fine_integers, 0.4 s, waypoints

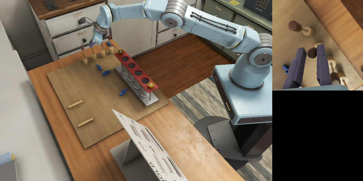R 819 -268 989, 58 2 -82, 3 -100 -1, 21. Camera 640 693 1703, -4 -64 -76, -100 7 -2
81920,-26768,98896,-29784,-342,-9466,2094

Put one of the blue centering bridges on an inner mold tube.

81937,-26720,99296,-29820,-376,-9524,2941
